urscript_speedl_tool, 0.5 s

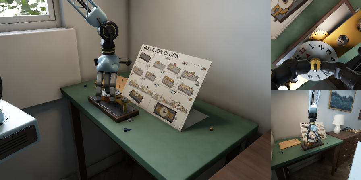R -118 404 916, 0 100 -1, -11 -1 -99, 16, tips 0 -22 159, 30 94 176, 0 18 161, -30 94 176. Base. Camera 494, 0 40 92, 100 0 0

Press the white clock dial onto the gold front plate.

speedl(in_tool([0.000, 0.000, -0.007, 0.00, 0.00, 0.00]), a=5)
rq_move(254)
set_thumb([0.000, -0.018, 0.011])
set_index([0.000, 0.000, 0.000])
set_middle([0.000, 0.025, 0.015])
set_ring([0.000, 0.000, 0.000])
set_base([0.000, 0.000, 0.000])
